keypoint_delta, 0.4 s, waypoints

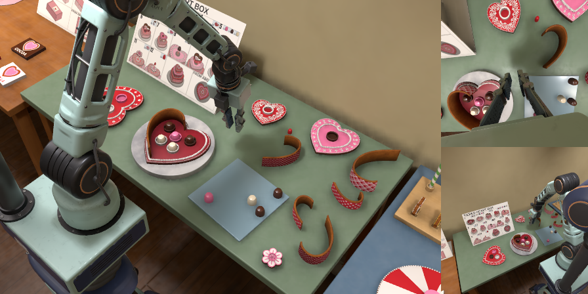R 34 957 954, 10 98 17, 85 0 -52, 19. Base. Camera 1074, 0 74 67, 100 1 0

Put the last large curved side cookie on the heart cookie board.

R638515479519498505509498491 B500500500
